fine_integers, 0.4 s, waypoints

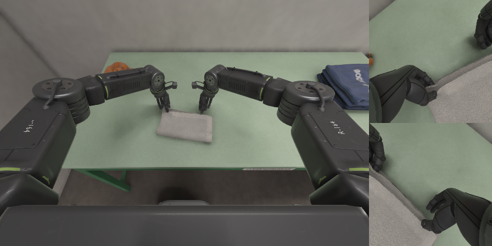R 569 -85 837, -52 13 -84, 85 0 -53, 23, tips 13 21 104, 18 57 105, 4 57 105, -10 57 102, -23 58 91. L 567 83 838, -52 -14 -84, -85 0 53, 8, tips 13 -34 103, 18 -54 105, 3 -55 104, -10 -52 102, -23 -54 92. Base. Head 0 57. Camera 125 0 1410, 54 0 -84, 0 -100 0
56851,-8456,83748,-18906,-18243,4043,2305,1272,2135,10402,1785,5685,10545,371,5715,10469,-1028,5729,10234,-2295,5844,9125,56729,8341,83767,18926,-18185,-3959,790,1329,-3387,10257,1793,-5392,10468,317,-5480,10430,-1036,-5179,10219,-2328,-5387,9198,0,0,0,-4,9990

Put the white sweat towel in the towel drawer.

58464,-8454,88179,-20305,-20025,1362,2218,1268,2145,10403,1754,5752,10465,373,5709,10472,-1026,5746,10239,-2357,5782,9193,58241,8366,88180,20358,-19964,-1333,1198,1310,-2987,10385,1793,-5492,10468,317,-5480,10530,-1036,-5120,10217,-2328,-5188,9198,21,23,0,1,9990
